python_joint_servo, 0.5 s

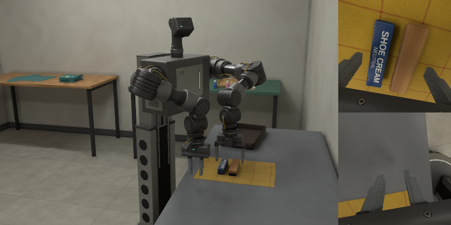R joints 105 47 -125 124 -65 -5 49, 418 -327 866, 0 0 -100, -91 -41 0, 32. L joints 95 -17 -110 83 -69 7 124, 436 -98 852, 0 0 -100, 91 41 1, 104. Torso joints 713. Base. Camera 1252 -1425 1487, -64 72 -26, 75 66 -2
right.servo_j([1.834, 0.828, -2.180, 2.173, -1.130, -0.079, 0.849])
right.gripper.move(0.032)
left.servo_j([1.652, -0.293, -1.927, 1.446, -1.207, 0.118, 2.172])
left.gripper.move(0.104)
torso.move(0.713)
base.move(0.000, 0.000, 0.000)

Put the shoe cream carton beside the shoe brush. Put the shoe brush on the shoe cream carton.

right.servo_j([1.832, 0.828, -2.180, 2.173, -1.129, -0.082, 0.848])
left.servo_j([1.613, -0.307, -1.981, 1.418, -1.161, 0.098, 2.162])
torso.move(0.714)
